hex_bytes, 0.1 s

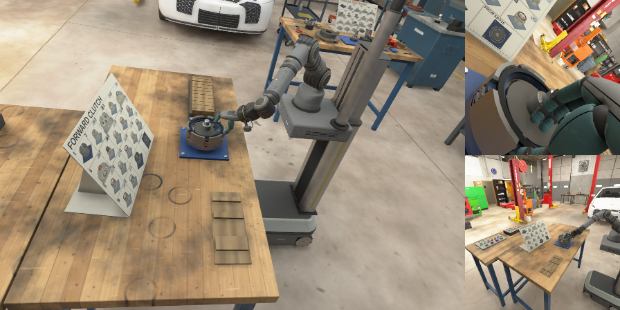R 71 695 989, -21 97 11, -89 -24 39, 27, tips 13 18 104, 19 57 106, 5 58 105. Base. Camera 1660, 11 63 77, 99 -17 0

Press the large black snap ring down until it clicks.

7FF80F7CC8517F07FFB15800800800800800800800800800800800800
